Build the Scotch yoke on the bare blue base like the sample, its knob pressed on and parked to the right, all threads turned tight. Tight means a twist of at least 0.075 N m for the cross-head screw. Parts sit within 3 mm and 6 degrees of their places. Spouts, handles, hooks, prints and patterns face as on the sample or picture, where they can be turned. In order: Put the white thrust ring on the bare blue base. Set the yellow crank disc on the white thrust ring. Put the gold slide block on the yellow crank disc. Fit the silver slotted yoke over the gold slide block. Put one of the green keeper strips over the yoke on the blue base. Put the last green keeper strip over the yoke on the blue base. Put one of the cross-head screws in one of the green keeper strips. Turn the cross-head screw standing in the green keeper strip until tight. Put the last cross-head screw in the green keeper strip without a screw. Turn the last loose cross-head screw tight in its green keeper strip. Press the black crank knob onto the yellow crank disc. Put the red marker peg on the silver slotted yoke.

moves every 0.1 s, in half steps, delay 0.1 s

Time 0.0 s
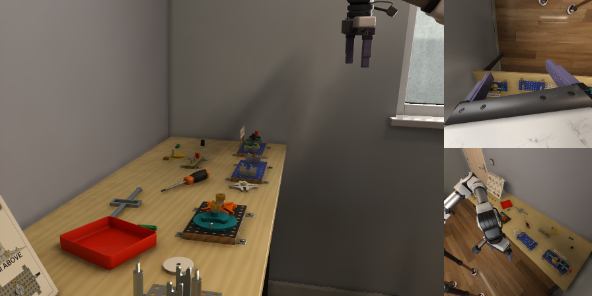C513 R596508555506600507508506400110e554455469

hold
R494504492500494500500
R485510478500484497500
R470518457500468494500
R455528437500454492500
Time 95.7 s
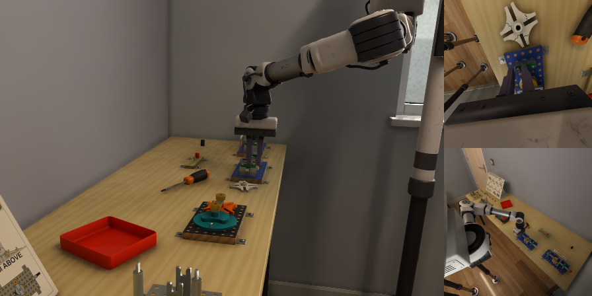C513 R524577531500600500400500509015e575493460

hold
hold
R501500499500502500485
R501500499500504500500
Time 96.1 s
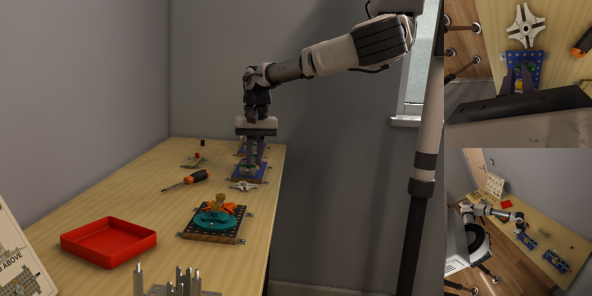C513 R524577531500600500400500497015e575494460

R500500500500506500500
R499500501500506500500
R500500500500504500500
R503500500500512500500e501502499
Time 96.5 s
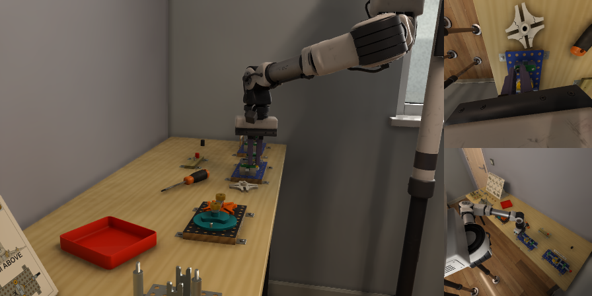C513 R524577531500600500400500500009e575494460

R503500500500550500500
R501500501499590499500
R500500500499610499500
R500500500500614497500
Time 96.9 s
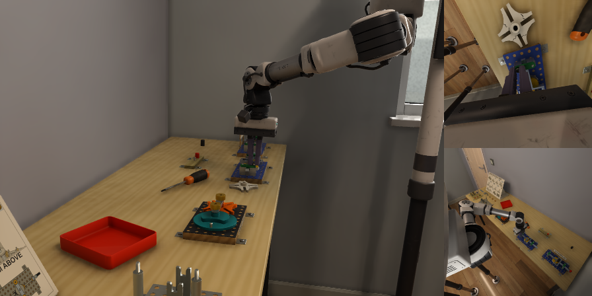C513 R524577531500600500406500533008e574492460

R500500500500616497500
R500500500499616499500
R500500500500614500500e492478506
R499500501500614500500
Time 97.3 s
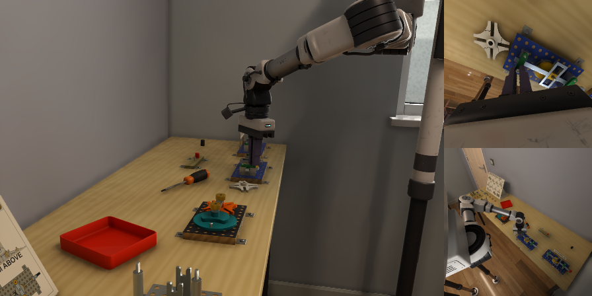C513 R524577531500600500461500592008e572484461

R499500501499616499500
R499500501500616497500
R500500503500614497500
R500500503500614500500
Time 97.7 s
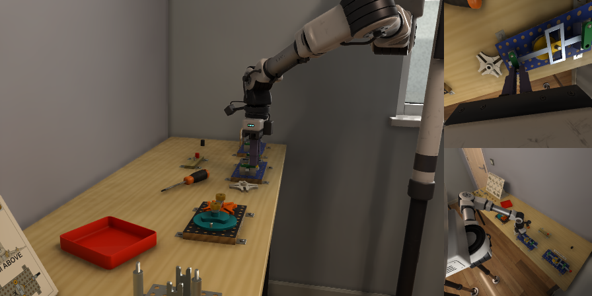C513 R524577530500600500541500591008e570479463

R499500504501616499500
R499500504501616499500
R499500504501616499500e492486509
R501500504501616499500
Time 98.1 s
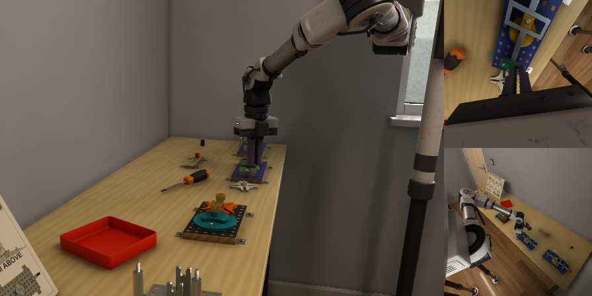C513 R524577530500600499595500531008e567474464

R501500504501616499500
R501500504500614497500
R501500504500614497500
R501500504500616497500
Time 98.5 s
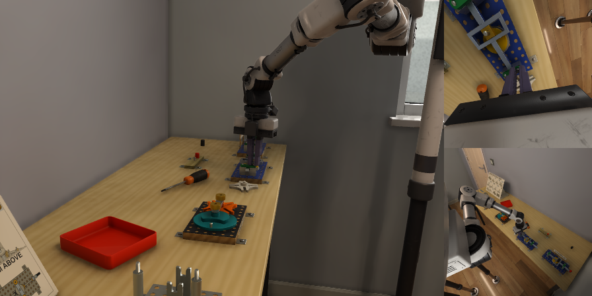C513 R524577530499600500587500451008e566470466

R501500504500616497500
R503500503500616497500
R503500503500614497500
R503500503500614497500e492492509
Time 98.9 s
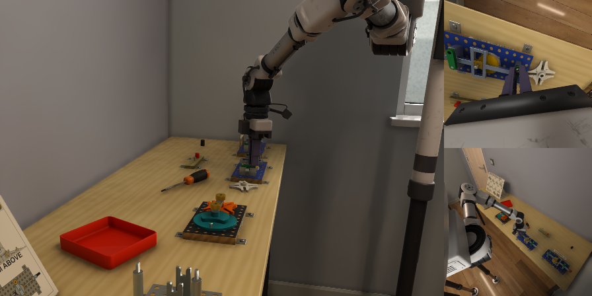C513 R524577530499600500522500403008e565466468

R503500503500616497500
R503498503499608499500
R503498503499568499500
R501498501499526499500
